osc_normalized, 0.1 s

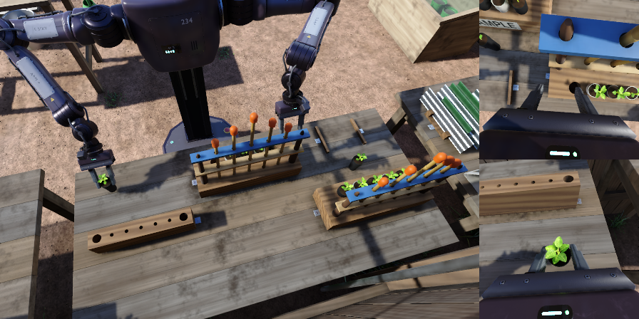R 421 -391 824, 67 1 -74, 1 -100 0, 44. L 430 331 931, 34 0 -94, 0 -100 0, 63. Base. Camera 944 -15 1780, -46 13 -88, 26 97 1

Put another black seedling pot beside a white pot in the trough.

[0.005, 0.127, 0.050, 0.000, -0.008, 0.050, 0.23, 0.000, 0.000, 0.000, 0.000, 0.000, 0.000, -0.15, 0.000, 0.000, 0.000]
